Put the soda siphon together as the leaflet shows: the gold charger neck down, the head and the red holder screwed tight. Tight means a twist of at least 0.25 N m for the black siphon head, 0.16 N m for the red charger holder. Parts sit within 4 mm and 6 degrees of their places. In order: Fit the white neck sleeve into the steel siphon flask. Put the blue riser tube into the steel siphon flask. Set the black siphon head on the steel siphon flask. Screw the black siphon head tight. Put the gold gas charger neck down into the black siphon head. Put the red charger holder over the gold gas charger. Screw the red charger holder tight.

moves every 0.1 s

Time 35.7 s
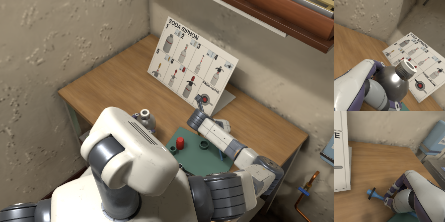C550 R556801471497596527599500511000t515540624i517551625m506545563r490542556l478542551e579743387 L483782469588526541542501409071t515496625i521410625m504409625r487407621l473409609e411764356

R501496500t500492500i499508501m500499505r500499504l501499503 Lt500477499
R500493502501499500500t500480500i499522501m500499509r500498508l501497505
R499493504503498500500t499478501i498525501m500499505r500499506l500498504 Lt500475499
R499496505505498500500m500500502r500500502 Lt500473498i499512500m500505499
R499498505506498501500t500493500m500500502r500500502l500500502
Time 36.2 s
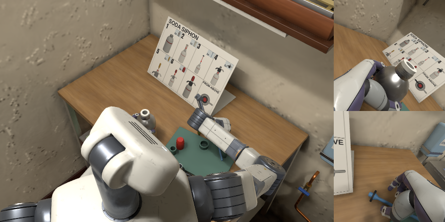C550 R556799472496595531599500513026t514518624i515576626m506544570r490541563l478539556e580743387 L483782469588526541542501409071t515496625i521410626m504409625r487408621l473409609e411764356

R499499506507497501500m500500504
R499499506507497501500r500500502 Lm500505500
R499500506506498501500r500500502l501500502 Lt500475499i500510501m500504500l499500500
R499500506506498501500i500499499 Lt500477499
R499500506506498501500 Lt500478499i500510501
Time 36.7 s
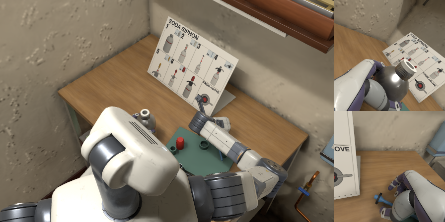C550 R556798476493591541598500518028t515517624i515576625m506544574r490541566l479539559e581743385 L483782469588526541542501409071t515496625i521410626m504409625r487408621l473409609e411764356

R499500506506497501500 Lt500476499i500511500r501506501
R499500505505498500500 Lt500474499i500512501m500505500
R499500502503499500500t500501500 Lt500473498i500512500
Lt500474499r500505500
R500500500
hold
Lt500475499i500510501
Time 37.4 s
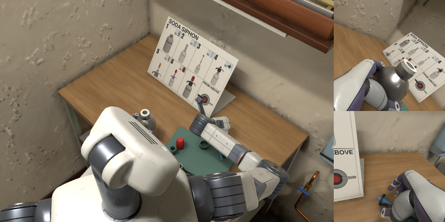C550 R555798477491589546598499520027t515517624i515576625m506544574r490541566l479539559e582743384 L483782469588526541542501409071t515496625i521410625m504409625r488408622l473409609e411764356

hold
R500503502
R499507504
R498510506 Lt500472498i500513500
R498511507
R499509506
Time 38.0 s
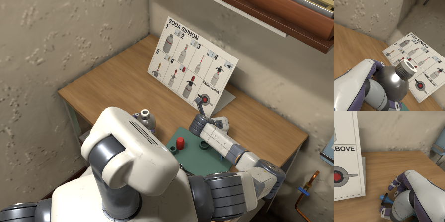C550 R555802480491589546598499520027t515517624i515576625m506544574r490541566l479539559e579745385 L483782469588526541542501409071t515496625i521410626m504409625r488407622l473409609e411764356

R499505503
Lt500474499i500511501
R500500500501500501500
Lt500476499i499510501
R501500500500500500500 Lt500474498i499512500l501500500
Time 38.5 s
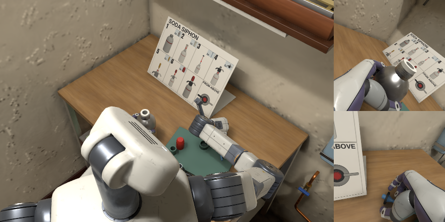C550 R555803480490588546598500520027t515517624i515576625m506544574r490541566l479539559e579745385 L483782469588526541542501409071t515496625i521410626m504409625r488407622l473409609e411764356

Rt500505500i500496500 Lt501471497i500514500m500506499
Lt501470497i500514500l500501500
Lt500472498i500513500l499500500
Rt500503500i500497500 Lt500476499i500511501m500505500l499501500
Rt500503500i500497500 Lt500479499i500510501
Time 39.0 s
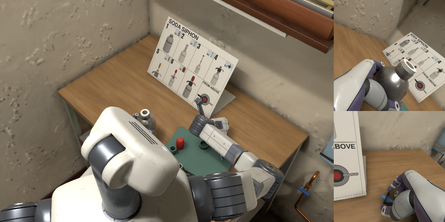C550 R555803480491588546598500520020t515522624i515572625m506544574r490541566l479539559e579745385 L483782469588526541542500409071t515495625i521410625m504409625r487407622l473409608e411764356

Rt500503500 Lt500481500i500509501m500504500l501500500
Rt500504500i500497500 Lr500505500
Rt500504500 Lt500479500i500510501l500501501
Rt499500500i500501500 Lt500475499i500512501m500505500l499502501
Rt500499500m500500499r500500499 Lt501471498i500514500m500506500r500506501l499503501
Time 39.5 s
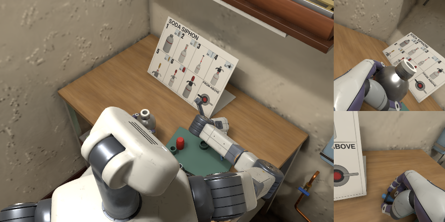C550 R555803480491588546598500520016t515525624i515570625m506544574r490541566l479539559e579745385 L483782469588526541542500409072t515496625i521409626m504409625r487407622l473409608e411764356

R500498500i500499500l500500499 Lt501468497i499516500m500507500l500502501
R500485498t500501500r500500498e507493501 Lt501467497
R500471495m500500499e513489500 Lt501469497i500514500
R501461492e517487499 Lt501470497r501505500
R501459489t500505500i500496500m500500501r500500501l500500501e517488497 Lt501472497i500513500
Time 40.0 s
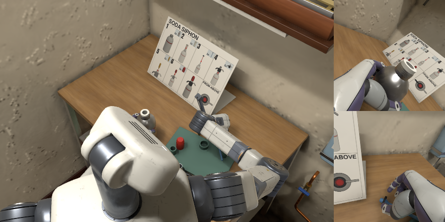C550 R555793478491588546598500520016t515526624i515570625m506544573r490541565l479539558e583742385 L483782469588526541542501409070t515495625i521410625m504409626r487407622l473409609e411764356

R501458485e518487495 Lt500473498i500512500m500506499
R501460481t500505500i500496500e518487493 Lt500475499i500511501m500505500
R502463477t500504500i500496500e518487492 Lt500478500i500510501m500504500r500504500
R502468477t500504500i500496500e517488492 Lt500480500i500508501m500503500l500501500
R501482486t500504500i500496500 Lt500479499i499510500m500504499
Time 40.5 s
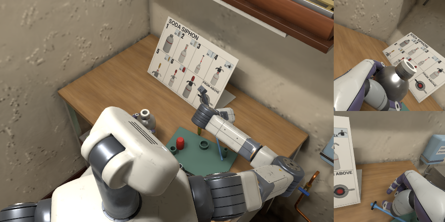C550 R556774469491588546598500520006t515533624i515564625m507544574r490541566l478539559e592735382 L483782469588526541542501409072t515496625i521410626m504409626r488407622l473409609e411764356

Rt500504500i500496500 Lt500472498i499513500m500506499r500505500
Rt499504500i500496500 Lt501469497i499514500
R500500500t500504500i501495500 L500500500500500500500t500470498r500505500
Rt500505500i501495500 Lt500472498i500512501
Rt500505500i500495500 Lt500474499i500511501m500505500
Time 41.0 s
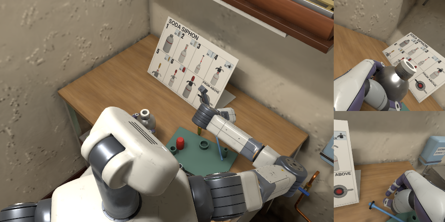C550 R556772467491588546598500520000t515539625i516557625m506544574r490541566l478539559e593734381 L483782469587526541542501409071t515496625i521410625m504409625r487408622l473409609e411764356

R500501501t500497500i499502500 Lt499475499m500504500
R500509504t500480500i499518500 Ll501501500
R499519507t500478500i499520500 Lt500472498i500513500m500505500
R499525509 Lt500470497i500514500m500506499
R499526510
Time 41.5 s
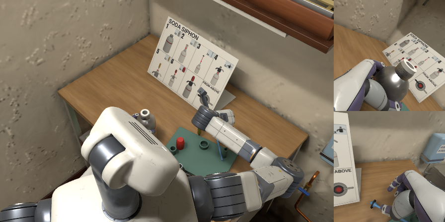C550 R556778470491588546598500520023t515520625i515574626m506544574r490541566l478539559e591737382 L483782469587526541542501409071t516496625i521411626m504410625r487408622l474410609e412764356

R500526510 Lt499471498i500512501m500505500r500505500
R500526510 Lt499474499i500511501
R500525510 Lt499475499i500510501m500504500
R500525510e491506505 Lt499474498i500512500
R499524510e491505505 Lt500470498i500513500m500505500
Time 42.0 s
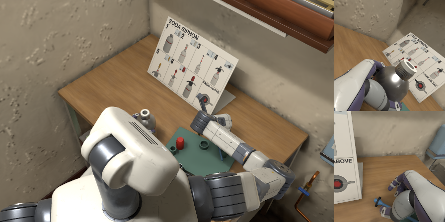C550 R555791475491589546598500520026t515518625i515575626m506544574r490541566l478539559e586741383 L483782469587526541542501409071t515496625i521410626m504409626r487408622l474410609e412764355

R500522510 Li500513500m500506499
R499520508 Lt499471498m500505499
R499517507 Lt499473498i500511500
R499515507
R499514508 Lt499475499i500510501m500504500
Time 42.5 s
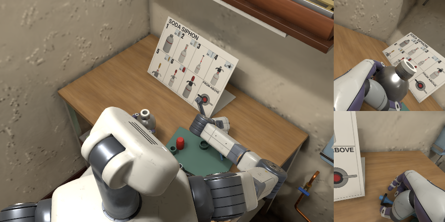C550 R555801479491588546598500520026t515518625i515575626m506544574r490541566l478539559e581744385 L483782469587526541542501409071t515496625i521411625m504410625r487408622l474410609e411764356

R499509505 Lt499477499i500509501
Lt499478499m500503500
R500500500 Lt499476499i500511500m500504500
Lt499474499
hold
Rt500506500i500494500
Lt499475499i500510501
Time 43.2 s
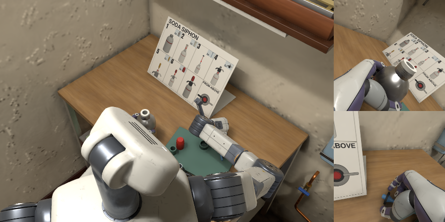C550 R555803480491588546598500520024t515519625i515574626m506544574r490541566l478539559e579745385 L483782469587526541542501409071t515496625i521411625m504409626r487408622l474410609e411764356

Rt500506500i500494500
Rt500505500i500494500
Rt500505500i500494500
Rt500502499i500497499 Lt499472498i500512500m501505499
Rm500500499r500500499l501500499
